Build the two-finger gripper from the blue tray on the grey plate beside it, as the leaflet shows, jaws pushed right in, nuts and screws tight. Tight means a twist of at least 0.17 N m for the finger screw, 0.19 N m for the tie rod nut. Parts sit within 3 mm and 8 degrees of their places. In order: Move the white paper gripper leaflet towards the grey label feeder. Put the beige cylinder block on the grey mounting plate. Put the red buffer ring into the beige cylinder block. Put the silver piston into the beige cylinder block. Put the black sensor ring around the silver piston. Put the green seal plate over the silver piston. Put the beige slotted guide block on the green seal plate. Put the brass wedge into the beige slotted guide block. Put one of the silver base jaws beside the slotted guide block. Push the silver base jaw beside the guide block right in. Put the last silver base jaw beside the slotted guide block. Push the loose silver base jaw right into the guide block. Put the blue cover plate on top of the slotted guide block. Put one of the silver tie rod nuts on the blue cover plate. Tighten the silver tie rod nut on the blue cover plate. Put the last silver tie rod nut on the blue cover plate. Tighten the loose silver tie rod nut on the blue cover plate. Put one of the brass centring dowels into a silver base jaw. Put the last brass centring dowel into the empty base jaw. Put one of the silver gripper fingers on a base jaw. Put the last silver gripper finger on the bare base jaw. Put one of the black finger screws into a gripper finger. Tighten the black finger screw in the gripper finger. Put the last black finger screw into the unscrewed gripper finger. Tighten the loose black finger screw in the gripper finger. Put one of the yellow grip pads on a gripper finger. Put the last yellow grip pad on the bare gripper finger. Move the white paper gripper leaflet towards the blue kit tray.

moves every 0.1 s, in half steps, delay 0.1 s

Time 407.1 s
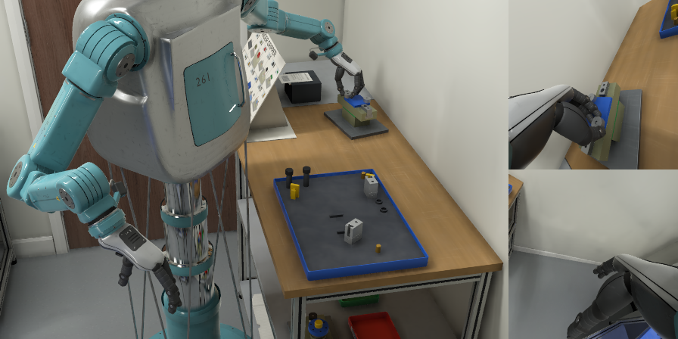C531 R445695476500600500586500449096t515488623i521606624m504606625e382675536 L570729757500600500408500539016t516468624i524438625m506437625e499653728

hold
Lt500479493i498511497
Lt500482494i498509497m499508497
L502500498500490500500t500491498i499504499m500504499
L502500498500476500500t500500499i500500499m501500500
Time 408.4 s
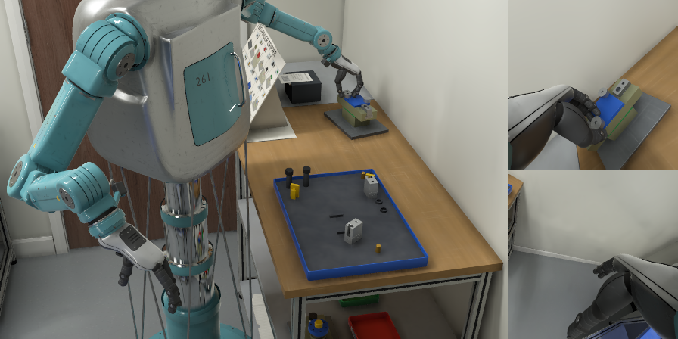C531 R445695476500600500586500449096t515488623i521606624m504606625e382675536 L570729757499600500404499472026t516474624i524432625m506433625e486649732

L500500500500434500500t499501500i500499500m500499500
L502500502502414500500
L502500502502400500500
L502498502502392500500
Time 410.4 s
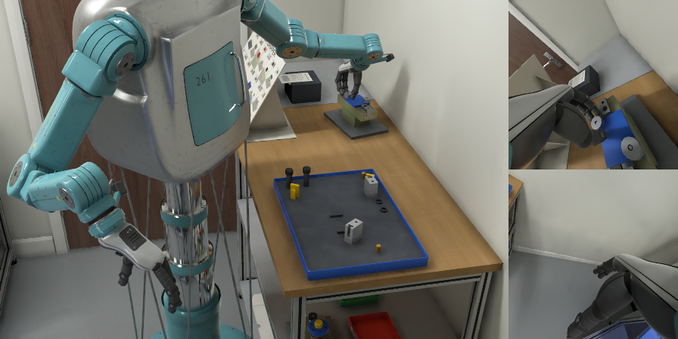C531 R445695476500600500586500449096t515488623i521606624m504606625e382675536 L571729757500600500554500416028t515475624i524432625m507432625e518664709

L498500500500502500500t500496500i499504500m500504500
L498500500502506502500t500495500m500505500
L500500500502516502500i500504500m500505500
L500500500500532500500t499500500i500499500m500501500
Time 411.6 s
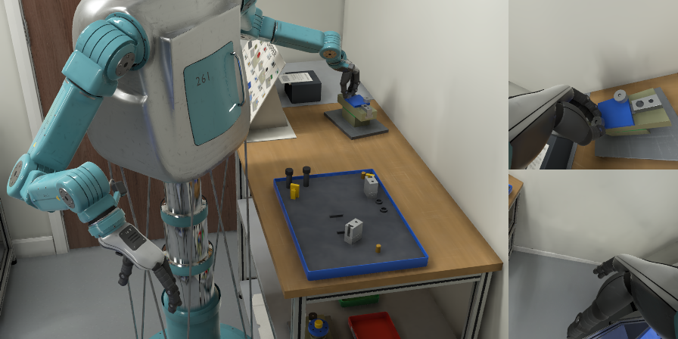C531 R445695476500600500586500449096t515488623i521606624m504606625e382675536 L570729757499600500425499434015t517467624i524437625m507437625e485654729

L500500498498570500500t500480493i498510497m499510496
L500500500498562500500t499483494i499508497m500508496e521444527
L502500500500552500500t500484495i499508498e517476509
L502498502500546500500t500485495m500508497
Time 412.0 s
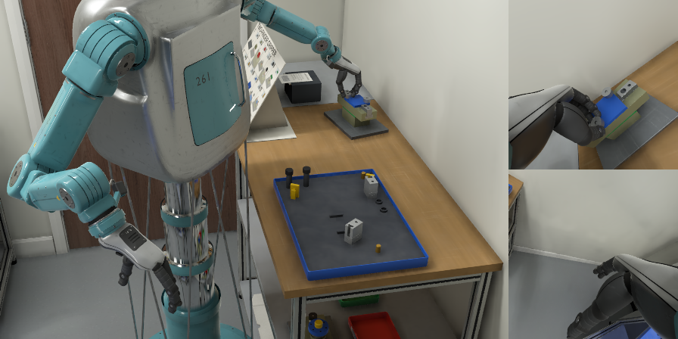C531 R445695476500600500586500449096t515488623i521606624m504606625e382675536 L570729757499600500404499474016t516468624i524437625m506437625e488644734

L502498500500546500500i499507498
L502500500500548500500t499486496i499506498m500507498
L502500500500560500500t499483494i498508497m500508497
L502500500498572500500t500481493
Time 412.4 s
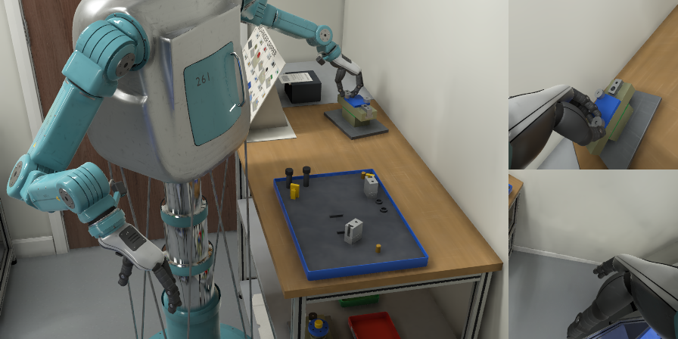C531 R445695476500600500586500449096t515488623i521606624m504606625e382675536 L570729757499600501401499510016t516469624i524437625m506437625e491650731

L502500500498570500500t500480493i498509497m500509496
L502498498498544500500t500478492i498510497m500510496
Lt500476491i498511497m500511496
hold
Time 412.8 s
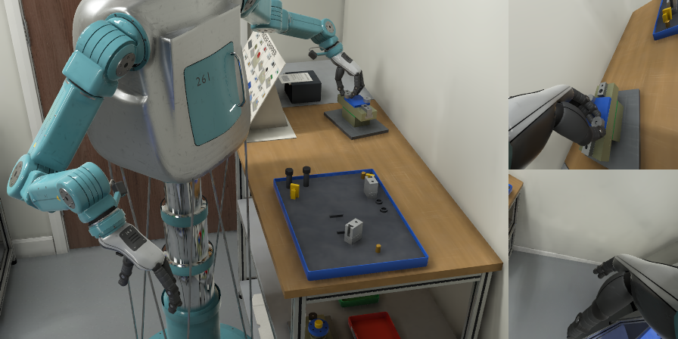C531 R445695476500600500586500449096t515488623i521606624m504606625e382675536 L570729757500600500409500542016t516468624i523437625m506438625e502652727

hold
L500500498500498500500t499481493i499509497m500508496
L500500498500488500500t499491497i500504498m500504498
L500500500500472500500t500499500i500499500m500499500
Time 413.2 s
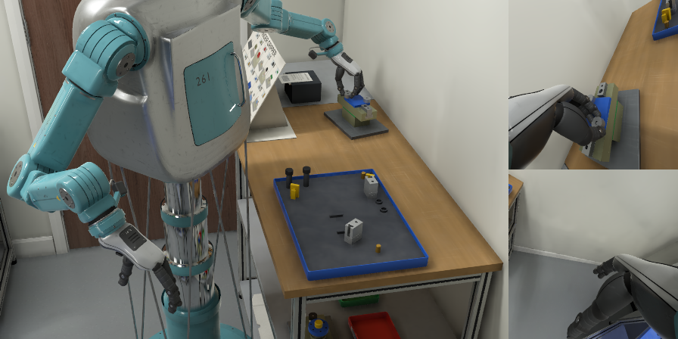C531 R445695476500600500586500449096t515488623i521606624m504606625e382675536 L570729757500600500408500539017t516469624i524438625m506437625e500653727

L500500500502456500500t501500500
L500500500502446500500t501501500i499498500m500498500e446474526
L500500500500440500500t501501500i500498500m500498500
L500500500498442500500t501502500i500497500m500497500
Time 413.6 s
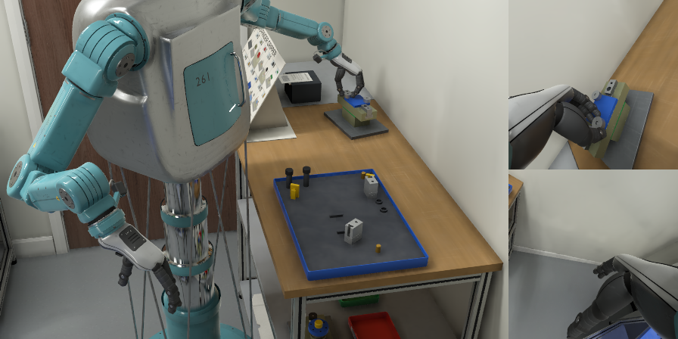C531 R445695476500600500586500449096t515488623i521606624m504606625e382675536 L570729758499600501400499503022t516472624i523435625m506435625e490648732

L500500498498450498500i500497500e492458519
L499500496498456498500t500502500i500499500m500498500e494476511
L501500496498456500500t499501500i500499500
L500500498500456500500t499501500m500499500
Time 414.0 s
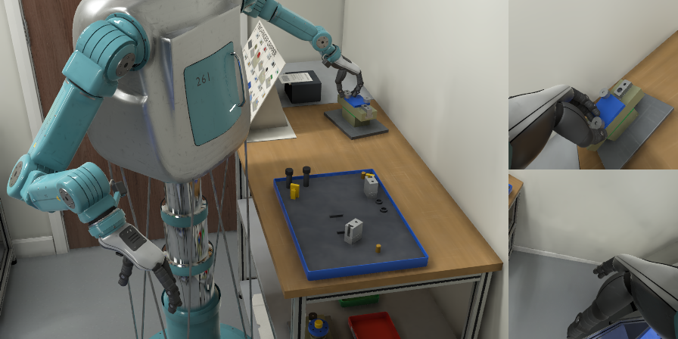C531 R445695476500600500586500449096t515488623i521606624m504606625e382675536 L570729757499600500404499473026t516473624i524432625m506433625e489642735

L502500500500454500500t499501500
L502500502500434500500
L502500502502410500500
L502498502502394500500
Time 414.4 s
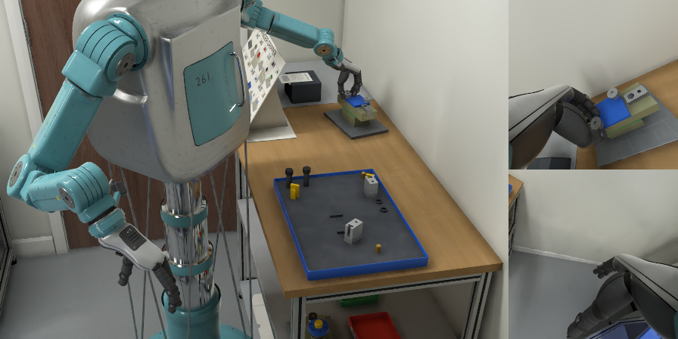C531 R445695476500600500586500449096t515488623i521606624m504606625e382675536 L570729757499600499429499429027t515474624i524432625m506432625e486655729

L502498500502390500500
L500502500502388500500
L500500498502388500500
L500500498502388502500e610510446
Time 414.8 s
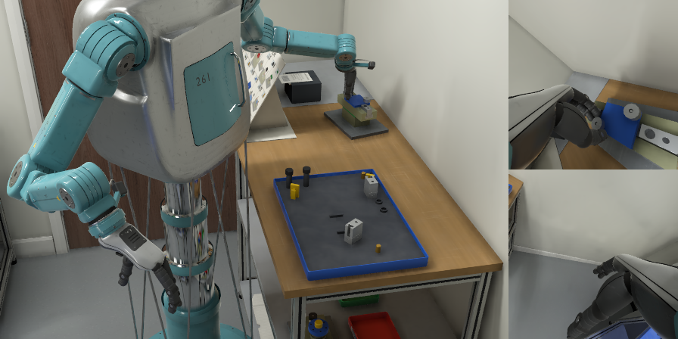C531 R445695476500600500586500449096t515488623i521606624m504606625e382675536 L571729757501600499502499400028t515474624i524432625m506432625e500666717

L502500500502392502500
L502500500502424502500
L498500498500466502500
hold
